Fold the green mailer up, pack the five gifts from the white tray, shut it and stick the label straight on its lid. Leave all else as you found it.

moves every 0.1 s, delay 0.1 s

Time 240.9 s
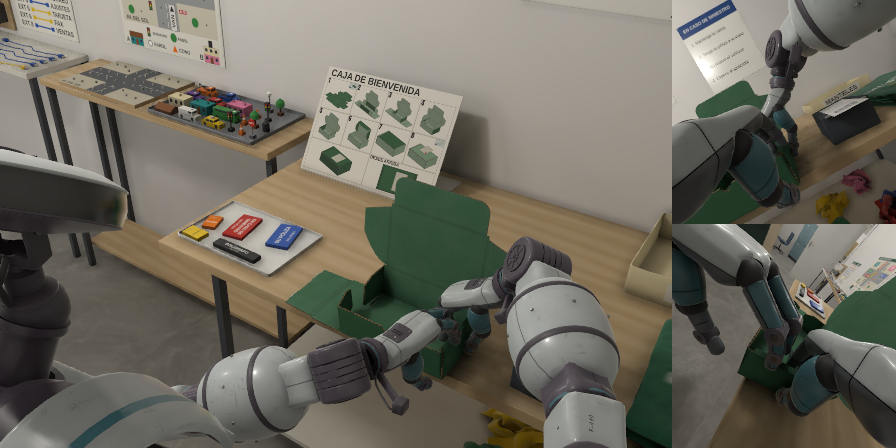C532 R562723493504600504426500567004t521547651i529571653m505573653e570670366 L546715476543582539448557437069t522486653i530396655m506398654e407738461

Li500505500
hold
Li500506500
R500499500e501496500
R500501500 L500505502i500506500
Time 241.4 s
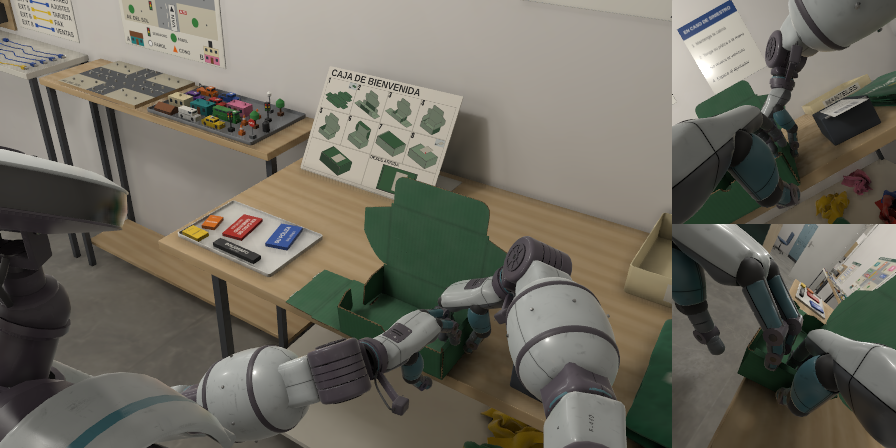C532 R562723493504600504426500567004t521547651i529570653m505573653e570670366 L546715476543581539448558437069t522486653i530396655m506398654e407737461

R500503500 L500499501i500507500
R500504500 L499493501
R500503500 L498492502i500506500
L495493502
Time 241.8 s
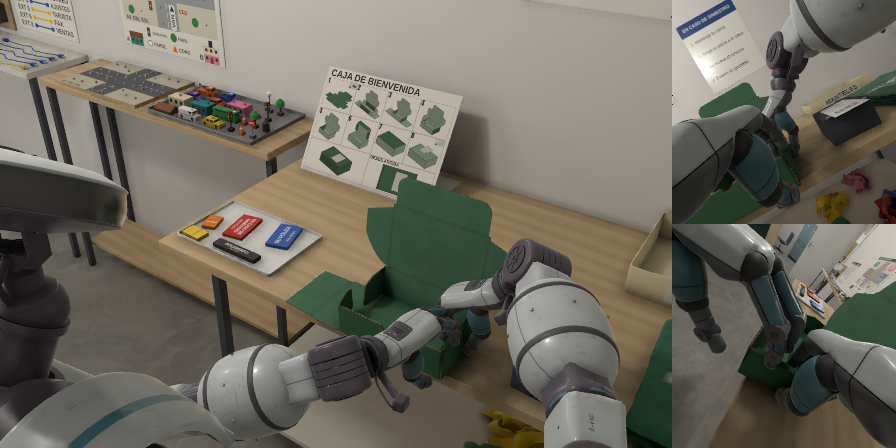C532 R562724493504600504426500567004t521547651i529570653m505573653e570670366 L546713477542582538447556436066t522486653i530402655m506398654e408737462

Rt505520493m501492497 L493497503i500497500e496498506
L493499503i500496500
Li500496500
L499500500
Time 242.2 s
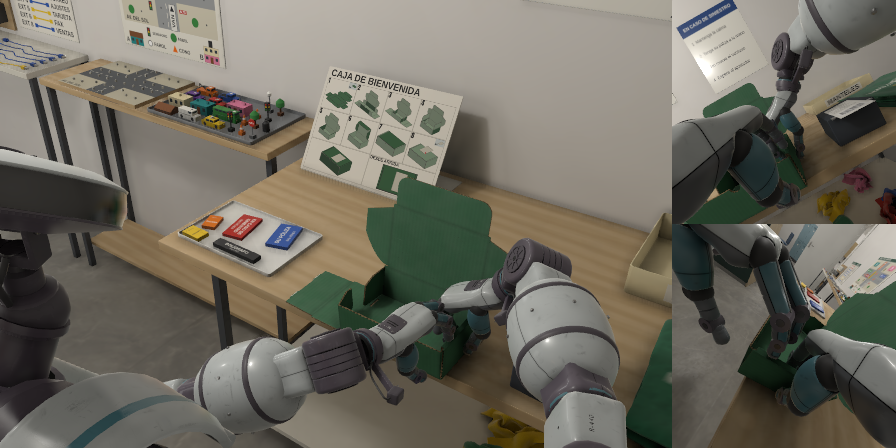C532 R562724494504600504426500567004t521547652i529570653m506573653e570670366 L543712478542582538447556436067t522486653i530400655m506398654e406737463

hold
hold
R500504500 L500505500
L500510500
L500513500
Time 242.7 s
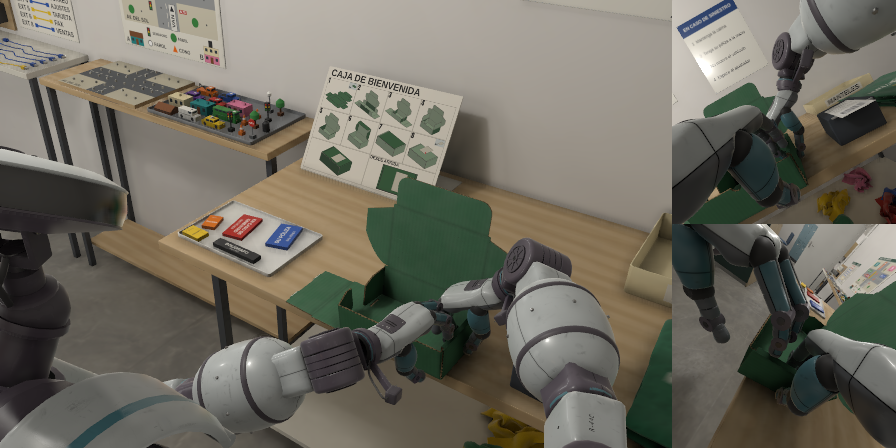C532 R562724494504600504426500567004t521547652i529570653m506573653e570670366 L543714477542582538447556436068t522486653i530398655m506398654e405737463

R500505500 L500514500
L500517501
L501519502i500505500
L502518503i500509501
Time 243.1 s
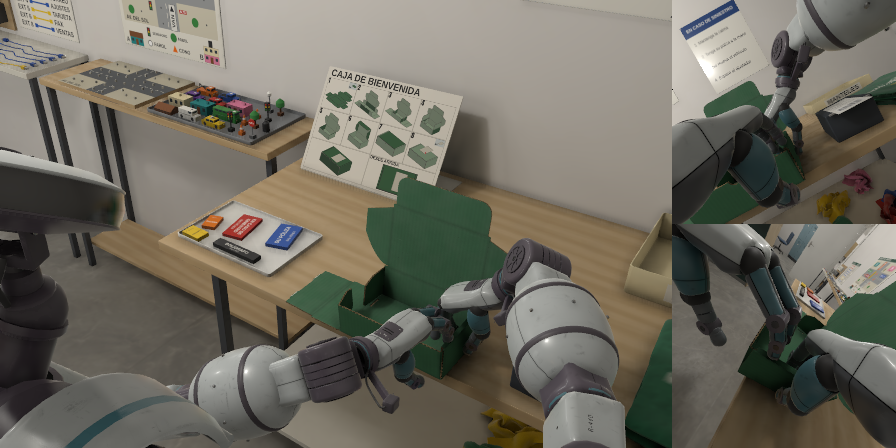C532 R562724493504600505426500567004t521547652i529570653m506573654e569670366 L543716477544581539449558437071t522486653i530391654m506398654e403739461

Li500512501
Li500515501
Li500517501
Li500518501
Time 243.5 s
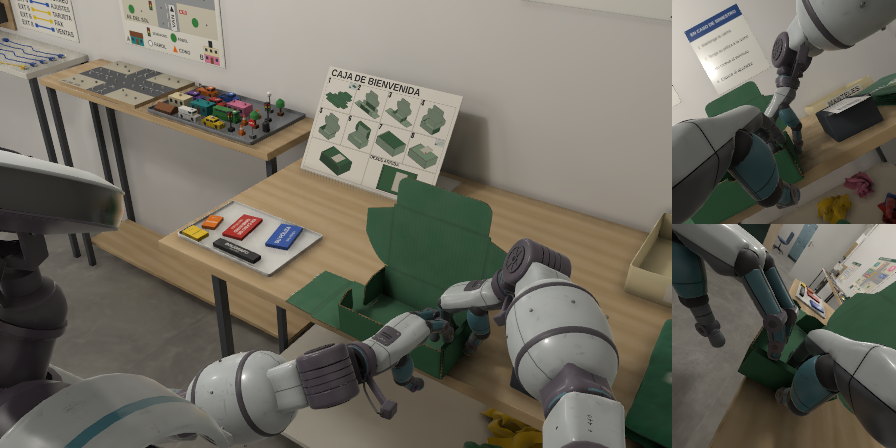C532 R562724493504600505426500568004t521547652i529570653m506573654e570670366 L543716477546580540450560438072t521486653i530390654m506398654e402739461

Li499519501
Li499520500
Li499522500
Li500523500
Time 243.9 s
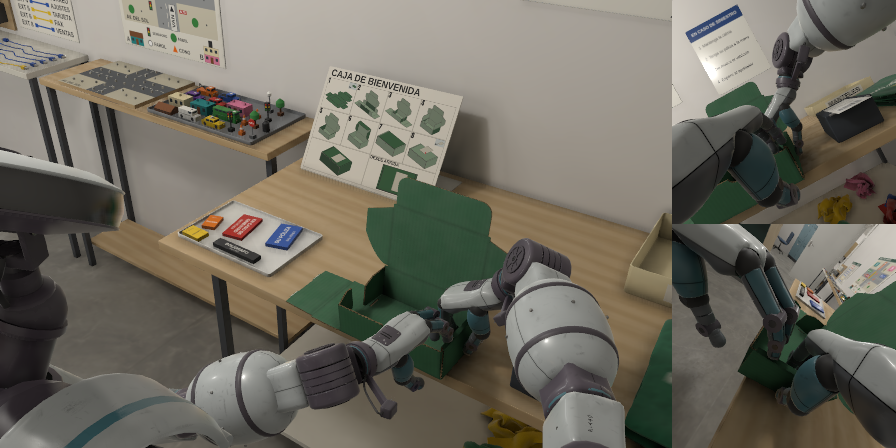C532 R562724493504600505426500568004t521547652i529570653m506573654e570670366 L543716477546579540450560438071t521486653i529391654m506398654e402739461

R500504500t505516495i500490497m500493497 Li500524499
R500503500t505513496i500492498m500494497 Li500524499
Rt505511497i500493498 Li500525499
R500503500t505509497i500494498m500495497 Li500526498
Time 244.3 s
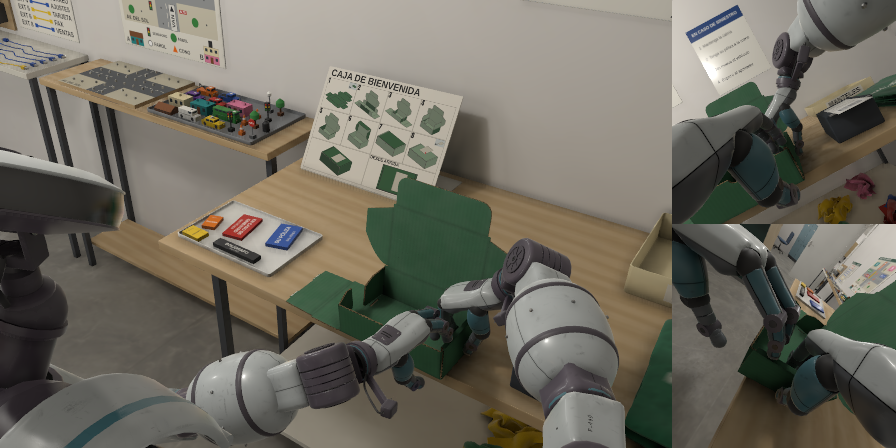C532 R562724493504600504426500568005t521547652i530571654m506573654e570670366 L543716477546579540450560438070t521486653i529393655m506398654e402739461

Rt505508498 Li500527498
Ri500495498m500495498 Li500527498
Rt504507498m500496498 Li500528498
Ri500496498 Li500529497
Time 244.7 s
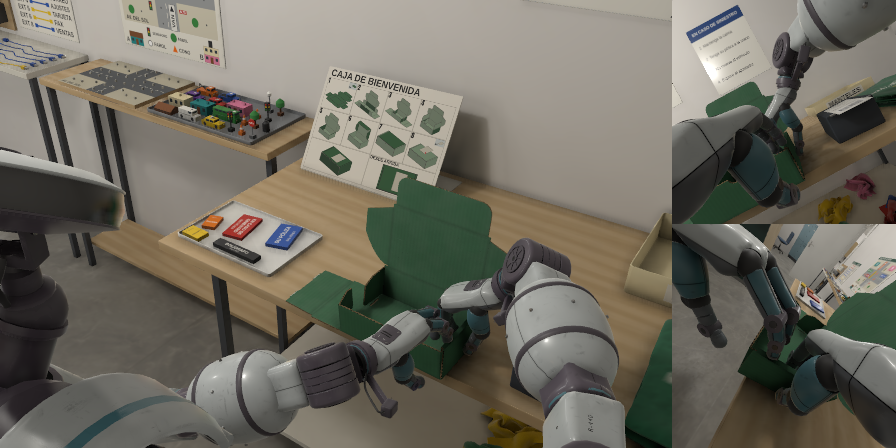C532 R562724493504600504426500567005t521546652i530571654m505573654e570670366 L543716477546579540450560438070t521486653i530394655m506398654e402739461

Ri500496499 Li500529497
Rt504507498 Li499530497
Li499530496
Rt504506498 Li499531496
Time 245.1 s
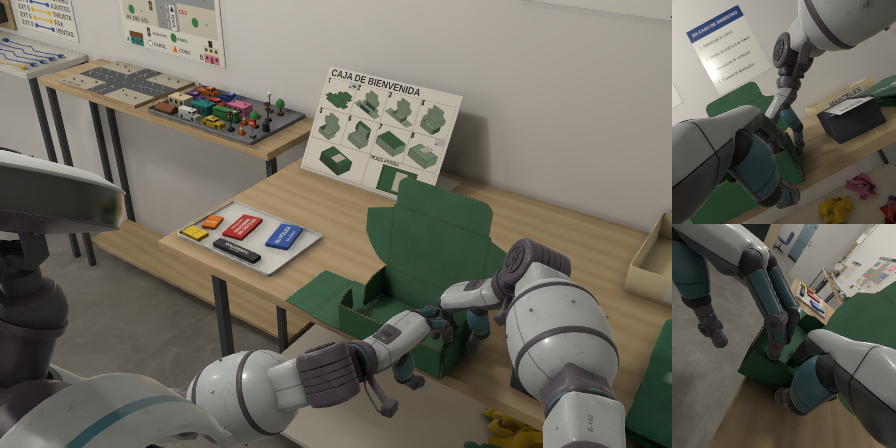C532 R562724493504600504426500567006t521546652i530571654m505573654e570670366 L543716477546579540450560438070t521486653i530395655m506398654e402739461

Li500531496
Rt504504499i500497499m501497499 Li500532496
Rt504503499i500498499
Rt502502500i500499500m500499500 Li499533495
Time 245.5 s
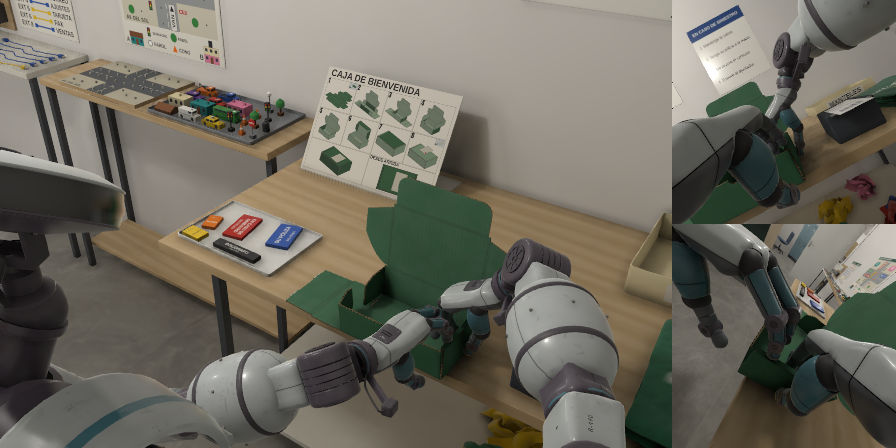C532 R561724493504600504426500567006t522545652i530571654m506573654e570670366 L543715477546579540450560438069t521486653i530395655m506398654e402739461

Rt500501500i500499500m499500500 Li499533495
Rt499500500i500501500m499501500 Li499534495
hold
Rt500499500i500501500m500501500 Li500535495
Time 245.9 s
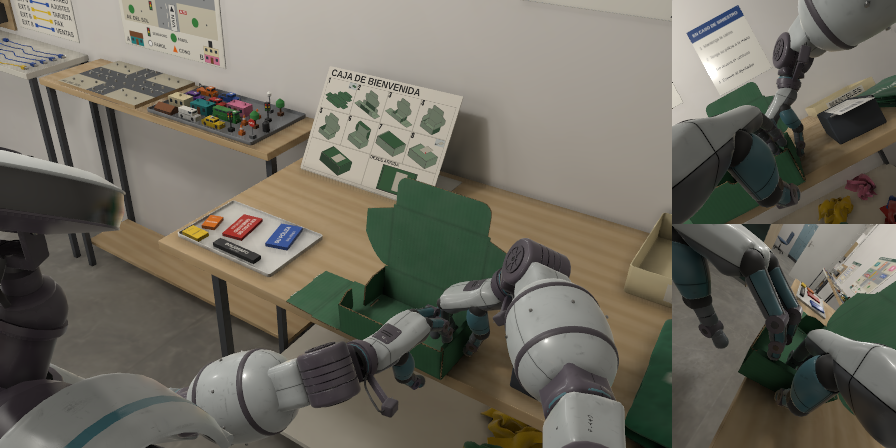C532 R561724493504600504426500567008t521544652i530572654m505574654e570670366 L543715477546579540450560438069t521486653i530396655m506398654e402739461

Ri500502500m500502500 Li500535494
Rt500498500i500502500
Li499535494
hold
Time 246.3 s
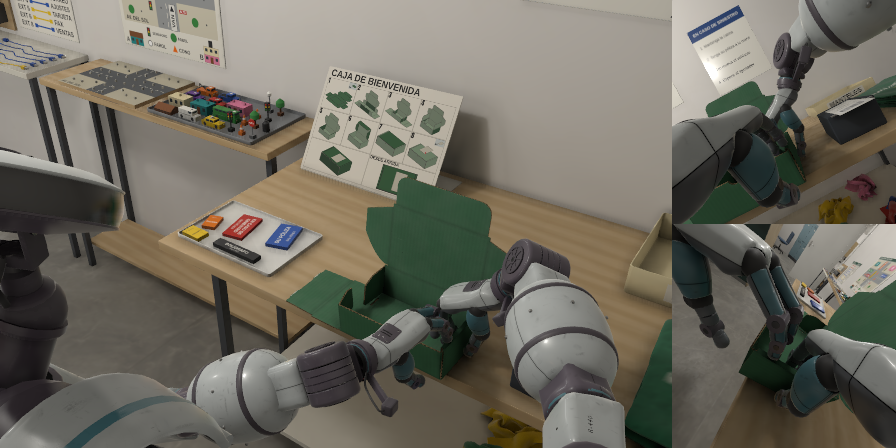C532 R561724493504600504426500567012t521543652i530574654m505576654e570670366 L543715477546579540450561438068t521486653i531397655m506398654e402739461

Rt500498500i500502500
Rt500496500i500504500m501502500 Li499535494
Rt501493500i500507500m501506500 Li499535493
Rt501493501 Li499536493
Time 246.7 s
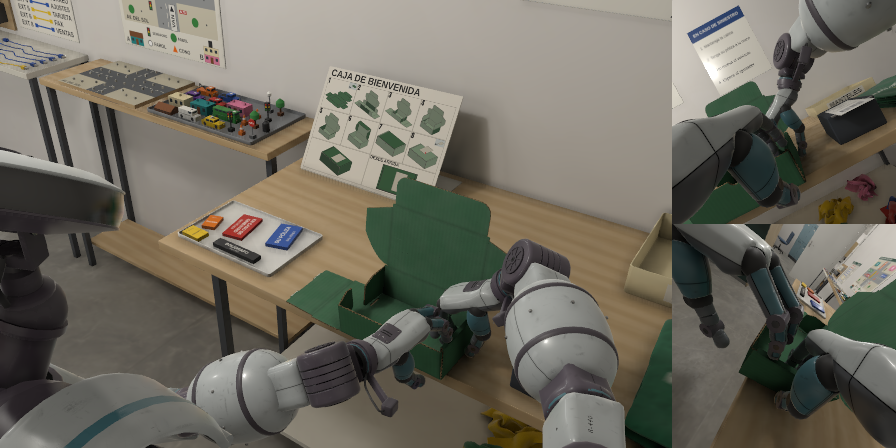C532 R561724493504600504426500567019t521539652i530578654m506578654e570670366 L543715477546579540450561438068t521486653i530397655m506398654e402739461

hold
hold
hold
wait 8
L501516501
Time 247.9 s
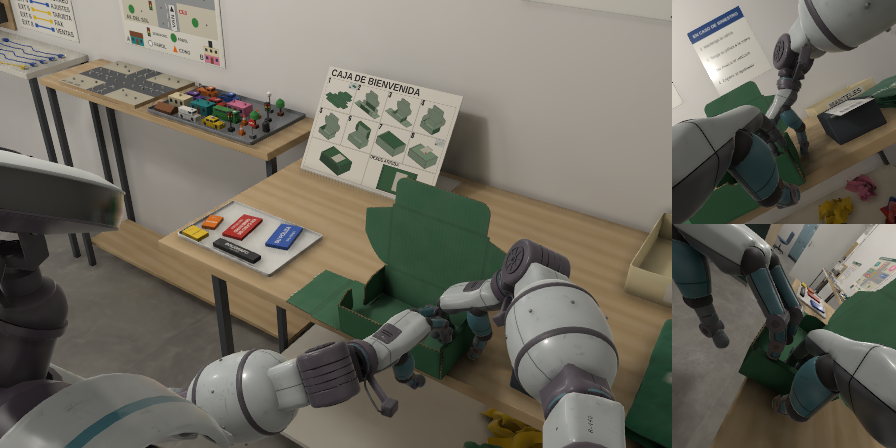C532 R561724493504600504426500567027t522534653i530581654m506582654e570670366 L543715477546579540450561438068t521486653i529398655m506398654e402739461

L502513502e503497503
L502511502i500535493e504496504
L501510502
L501509501i500530494
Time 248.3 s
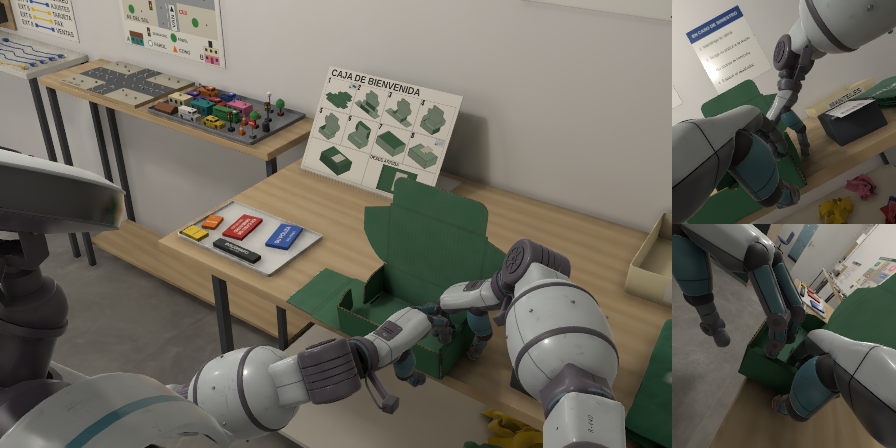C532 R561724493504600504426500567027t522534653i530581654m506582654e570670366 L543714477545580540450560438065t521486653i530404654m506398654e403738463

L501507501i500528494
Ri499501501m500500501 L501505501i500525494
L500502500i500521495
Ri499502501 L498496497i500516496
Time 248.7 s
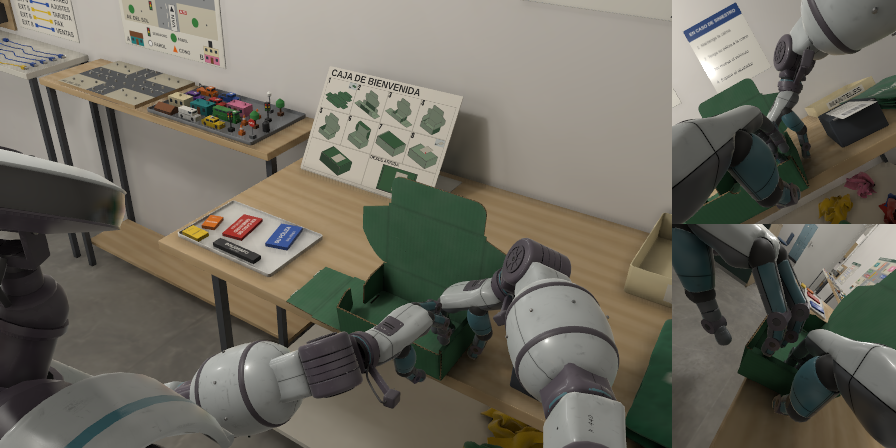C532 R561724493504600504426500567027t522534653i530581655m506582655e570670366 L543712478544581539449558437059t522486653i530415653m506398654e405737463

L497491495i499509498
R501502501 L498492496i499500500
Li500486503
Ri501500500 Li500478504
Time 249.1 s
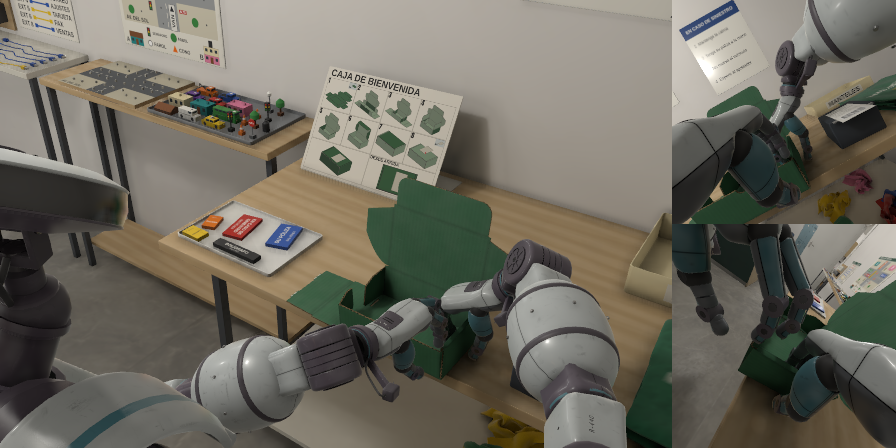C532 R562724494504600504426500567028t522534653i529583655m506582655e570670366 L542709476542582538447556436059t522486653i530416653m506398654e407737463

Ri501499500 Li500480503
Li500487501
hold
L491492497t500498500i500500499m500502500e497498504
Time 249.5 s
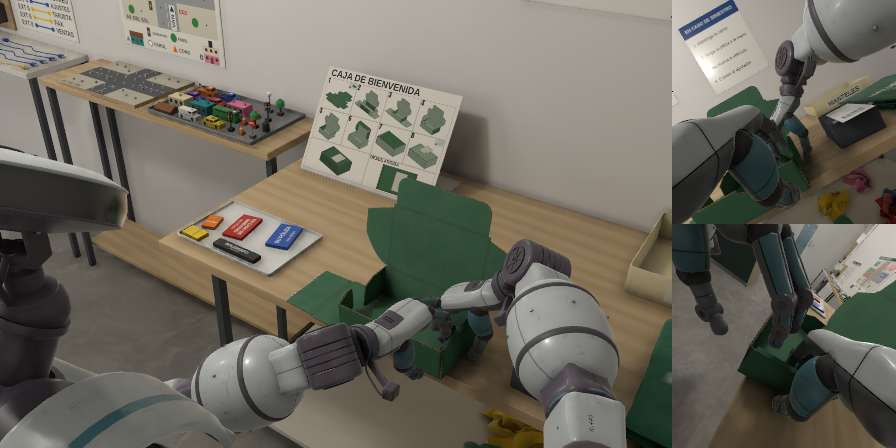C532 R562724494504600504426500567028t522534653i530582655m506582655e570670366 L542709476542582538447556436067t522486653i530399655m506398654e407737463

L475478490i500501500e493498506
R499488500t500498500i500503500m500502500 L462471491498500501500t500497500i500502500m500503500e488499507
R499466500 L456476501496499502500t500496500i500502500m500501500e483500509
R498451500500502500500t500498500m500502500 L454486515494499503500t500499500i500501500m500501500e476500511
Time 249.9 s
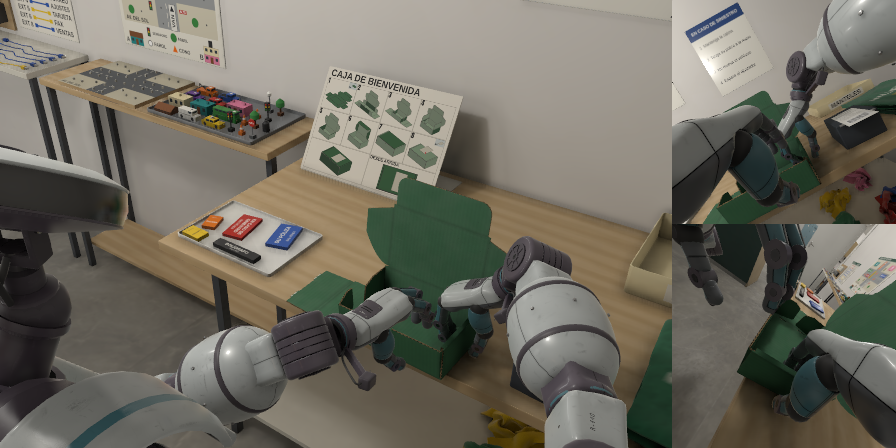C532 R562718494504600504426500567030t521533653i530584655m506583655e570668366 L529700474541584536447554435062t522483653i530401655m506401654e402736466

R496453502499505500500t500497500i500503500m500503500 L453496526492498504500t500498500i500501500m500501500e468500513
R490464504499511501500t500498500i500501500 L452502532491498504500t500495500i500504500m500503500e464499514
R484478508499518502500t500496500i500504500m500504500 L451503535490498504500t499500500i500501500m499500500e462497514
R478492509499525502500t500499500i500501500m500501500 L451503535490498505500t500496500i500503500m500502500e462496513
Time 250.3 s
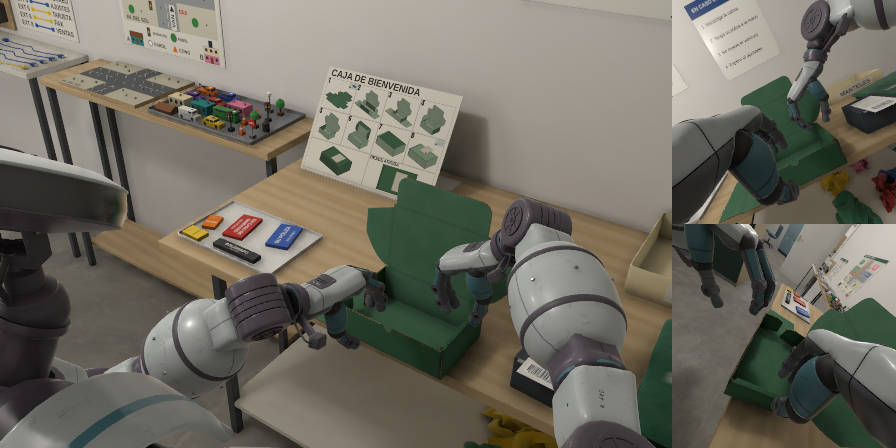C532 R558703495503600502438500578036t521530653i530586655m506586655e572661365 L509699486537589526446543428056t522480653i530404655m506403654e387736472

R475497511500530502500t500496500i500504500m500504500 L452502534491498505500t499500500i500501500e463494512
R475503510500530502500t500498500i500501500m500501500 L455503535492498504500t500498500m500501500e464494511
R476509510500527502500t500496500i500504500m500504500 L461506537492498504500t500495499i500504500m500502500e466493510
R481519508500522502500t500499500i500501500m500501500 L473511542494498503500t500500499i500501500
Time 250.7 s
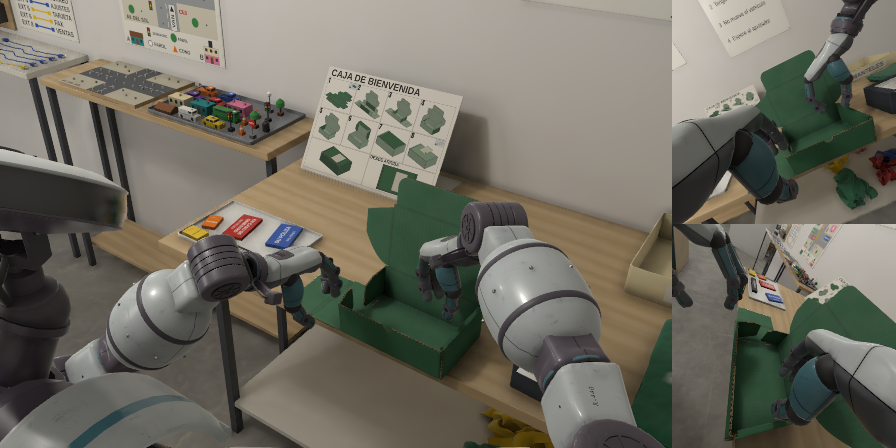C532 R548703500501600500475501597042t521527653i530589655m506589655e573659364 L490701501531594515446530422053t522478653i530405655m506404654e372733477

R488531505501514501500t500497500i500502500m500503500 L488518547497499502500t500501500
R495540503501507500500 L497518539
R498544501e497515499 L501510520i500499500
R500539500500501500500e497513498
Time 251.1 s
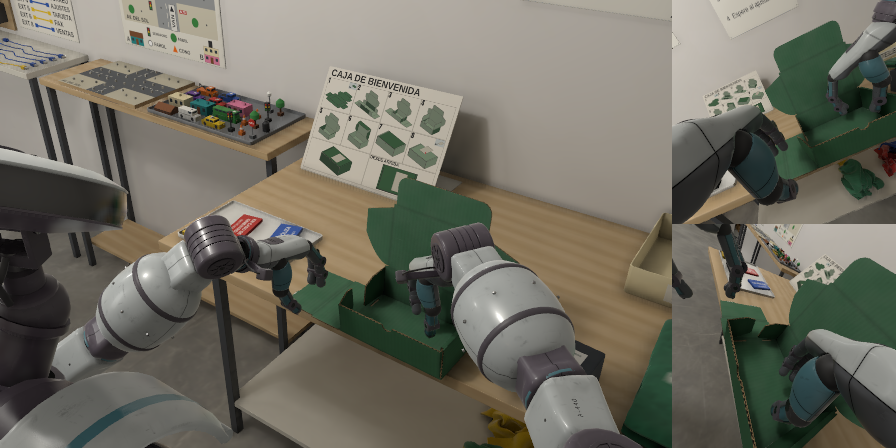C532 R544718502500600500488500599047t521524653i530591655m506592655e571665365 L487707516529595512445527421053t521479653i530406655m506405654e365732478

R500529499
R499518497
R497509495501499500500
R495507492500498500500i500501500
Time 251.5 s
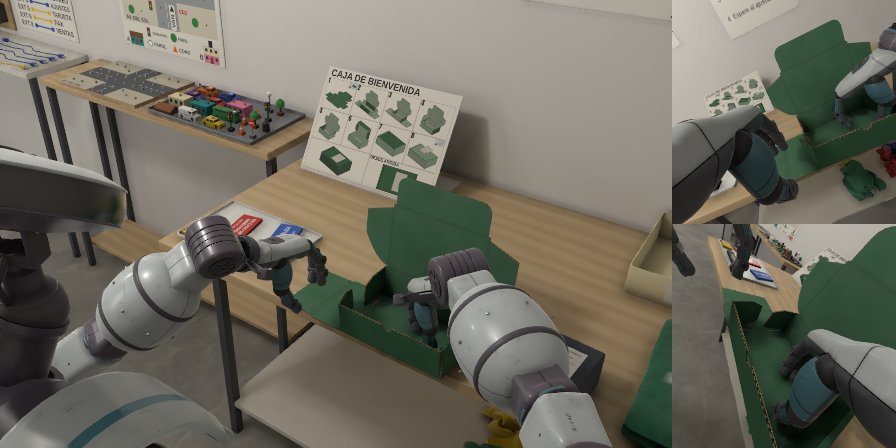C532 R544725501500600501488499599046t520526653i530592655m506592655e571668363 L487707516529595513446528421054t521479653i530405655m506405654e365732478

R493507490499497500500t502498500
R494509491i500500499
R497513494t503496501
R498515497t503495501i500498499
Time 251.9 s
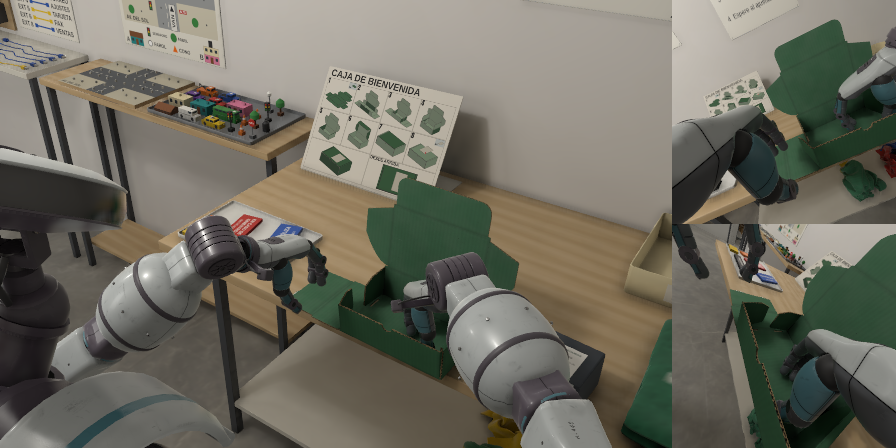C532 R542725498501600501486499599045t519528652i530593654m506592655e571669361 L487707516529595513446528421054t521479653i530405655m506405654e365732478

Rt504494502i500498500 L500501501
Rt505493501i500498500
Rt506493502m500499500
Rt506492502
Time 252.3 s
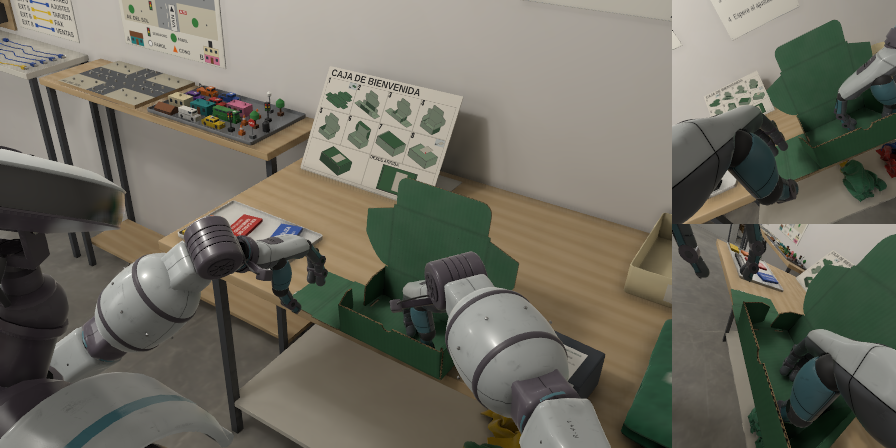C532 R542725498501600500486500599044t519527653i530592654m506592655e571669362 L487707516529595513446528421054t521479653i530405655m506405654e365732478

Rt507492502i500498501
Rt507491502
Rt508490502 L502501502
Rt508491501
Rt508491501
Rt508491501i501500500
Rt507491501
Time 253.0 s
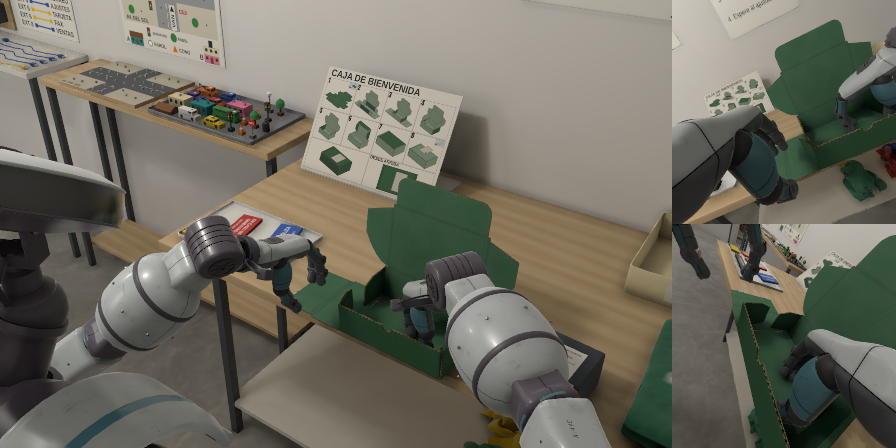C532 R542725499500600501486500599046t521524653i530591655m506591655e571669362 L487707516529595513446528421054t521479653i530405655m506405654e365732478

R500515497 L502504502
R502515500 L507519508500501500500
R504515504500501500500 L512535514500502500500
R506514507500502500500 L514538511499502501500
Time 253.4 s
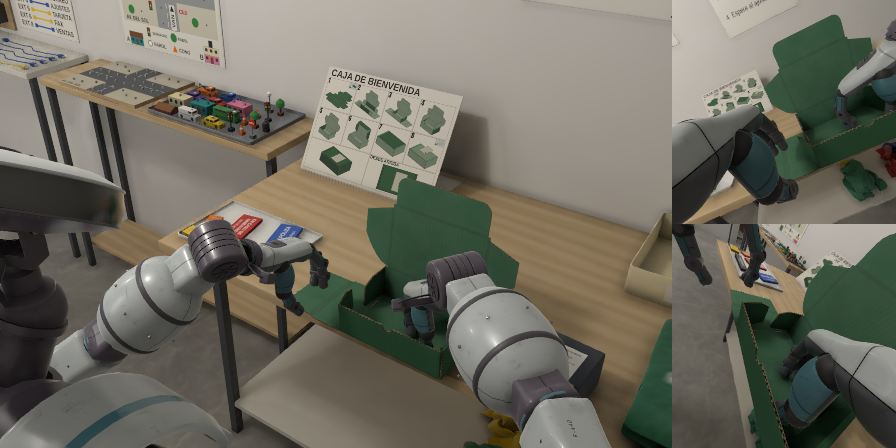C532 R543725499500600500486500599049t525521653i531590655m506591655e571669363 L489714518529595513445527421054t521479653i530405655m506405654e364733476

R507514507500502500500t502496501i499502500 L515529504498501501500t500498500i500502500m500502500
R506514504t498499500 L522515499496501502500t500496500m500501500
Rt495508499i499501500m500499499 L529503498495501505500t500499500i500501500m500501500e533494511
Rt494514498i499498500m500498499 L531495495494501507500t500499500e541489516
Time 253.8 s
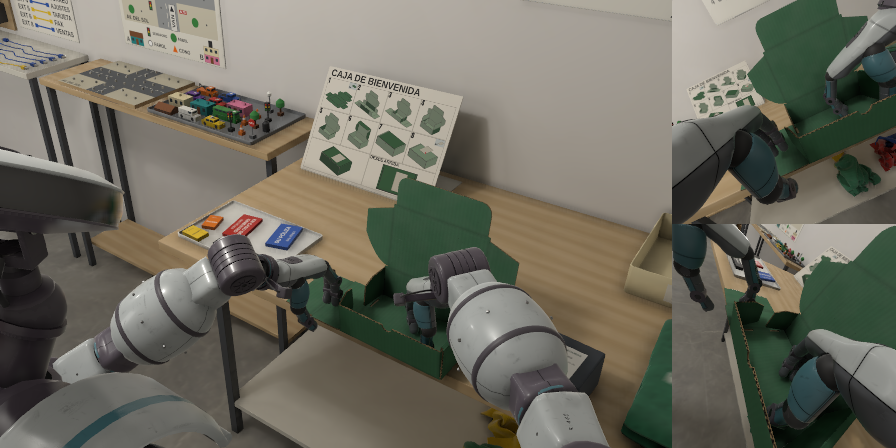C532 R544725501500600499488501599054t528515654i530588654m506591654e570669365 L497721518525596507442521421050t522477653i530407655m506406654e371734476

Rt494519498i499495499m500496499 L528494491495501508500t500495499i500504499m500502499e541489514
L522495488496501508500t501486498i500509499m500505499e534490510
Ri500496500m500498500 L517497489498501507500t501484497i500510498m500506499
Rt496510499i500501500m500501500 L513498491499501506500t501481496i500513498m500507499
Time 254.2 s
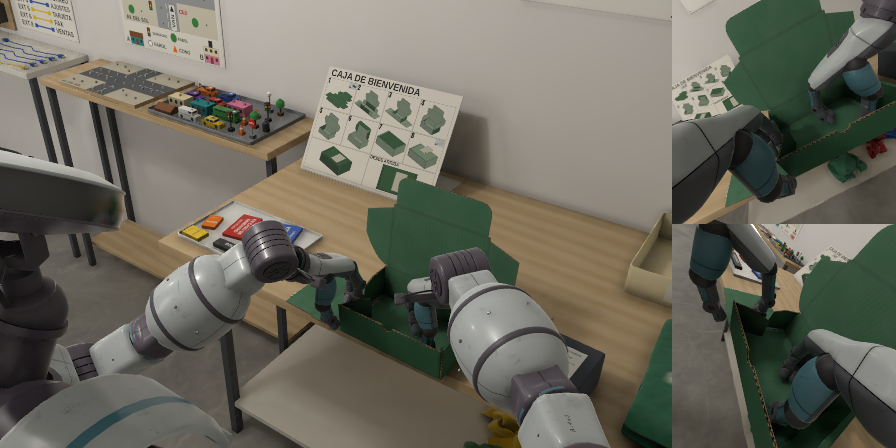C532 R544725501500600499488501599043t526523653i529584653m506587653e570669365 L506718513515599502440511421033t522466652i529414653m506410653e386729480

Rt496507499i500503500 L511500492499500506500m500506499
Rt496505500i500505501m500502501 L509500493500500505500t501490497i500507498
Rt496503500i500505501m500502501 L508501492501500505500t501492498i500505499m500503500
R501513501t496502500 L506502493502500504500t502488497i500509498m500507499
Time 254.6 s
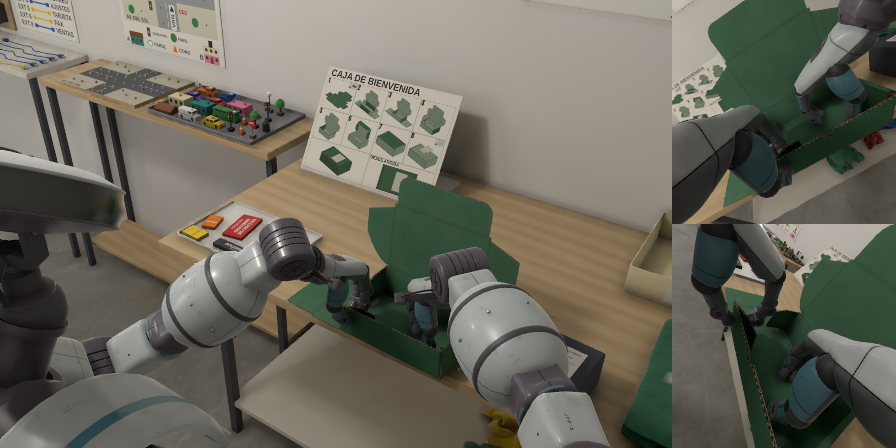C532 R544725501500600499488501599043t526524653i530585653m506589654e570669365 L509718509507600503439506421014t522454649i529423651m506416653e392727481

Ri500505501 L504503494502500502500
Rt496501500m500502500 L503505495502501501500t501491498i500508499m500507499
Ri500505501 L502506495502501500500t502491498i500509498m500505500
Rm500502500 L502506496502500500500i500511497m500504500
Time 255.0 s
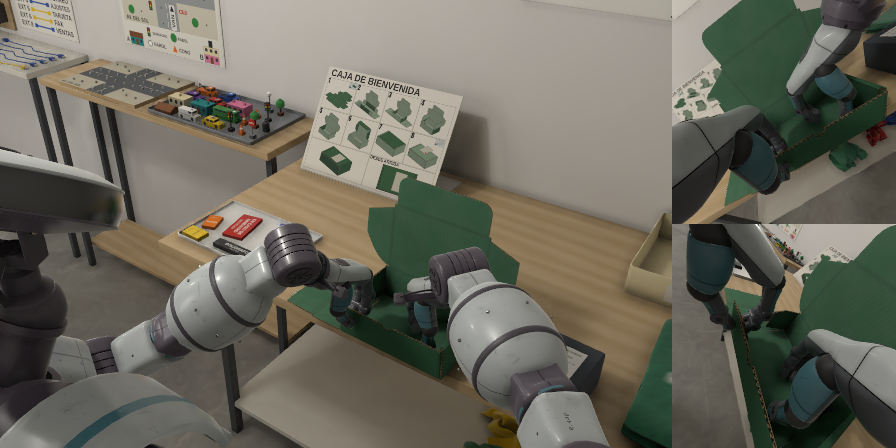C532 R544725501500600499488501599045t525522653i529586653m506590654e570669365 L509718507506600506439509421004t521449648i529425653m506424652e393728481

Lt503492498i500513497m500504500
Lt503491497i500515496m500504499
Rt496502500 Li500516495m500505499
Lt503489497i500516495
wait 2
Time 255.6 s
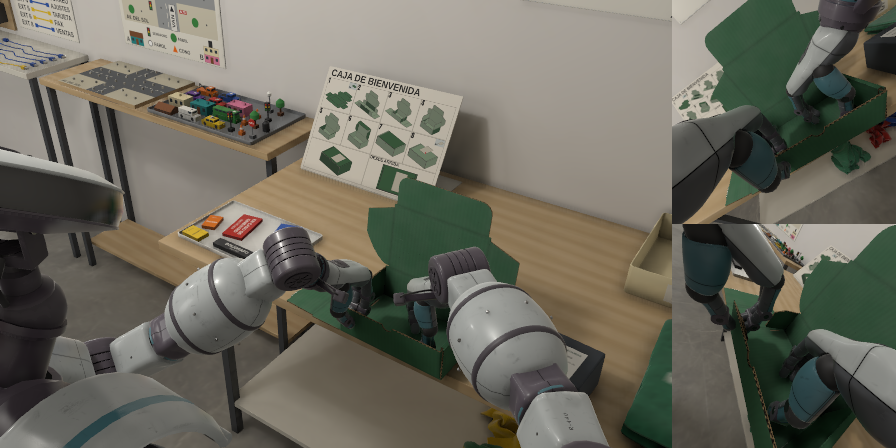C532 R544725501500600499488501599046t525522653i529587654m506591654e570669365 L509717507506599508440510421002t521448650i529425654m506427653e393728481

hold
R502503501 L503504498t504489496
R502495501501500499500e502494498 L503501497
R500493497t498501500 L500500494
R496494492501499500500i500502500m500501500 L495501490499499500500t503486495i500517495m501505499
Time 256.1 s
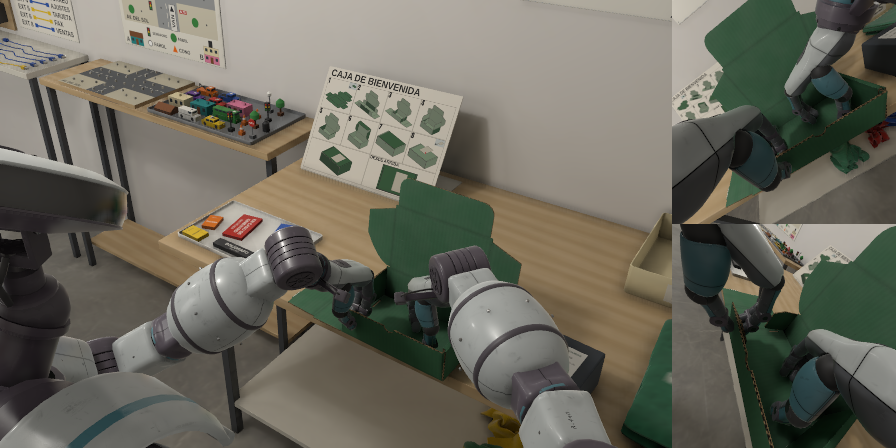C532 R544724500501600499488501599046t521524653i529591654m506591654e571667364 L510717505506600507439509421002t522449650i530426653m506428652e394728481

R493498490501498500500 L492501488
R493501491 L493501488500499500500
R496511495500499500500 L496502493500499501500t503486495i499514495m500505498
R499520498 Lt503489497i499511496m500504499
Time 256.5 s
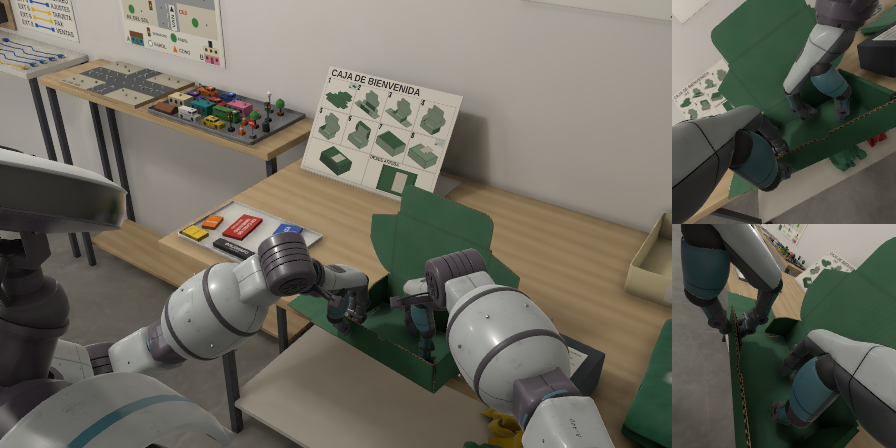C532 R542724498501600500486500599048t521524653i530592654m506592654e571668361 L507717501506600507441509420002t522451651i530428654m506428653e392729479

R500517500 Lt503486495i499513495m500504498
Rt500501500 Lt503484494i499515494m500506497
Lt503483494i499516494
Ri501500501 Lt503483493
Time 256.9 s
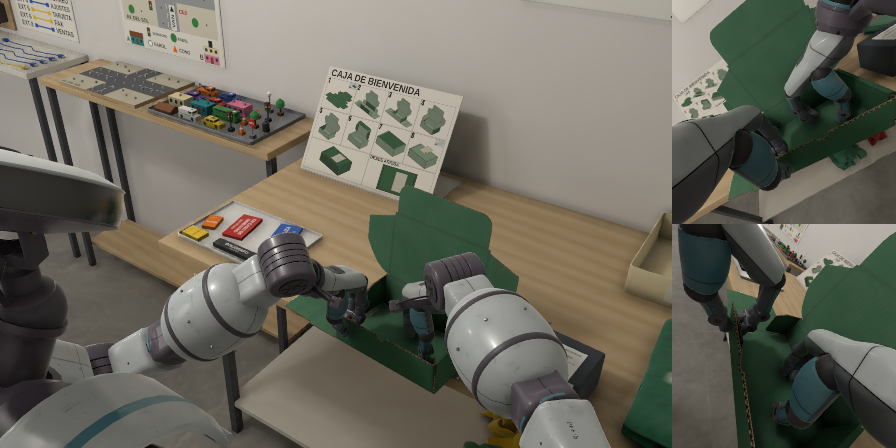C532 R542725498501600500486500599048t521523653i529591654m506592654e571669362 L507717501506600507441509420002t522450651i529428654m506428653e393729479

L500502502t503487495i500512495m500505498
Rt501502500 L500502503499501500500t501496499i500504499m500502500
L499502505497503500500t500501500i501500500m501500500
Rt501502501i500501501 L499503507497504500500i500499500m500499500
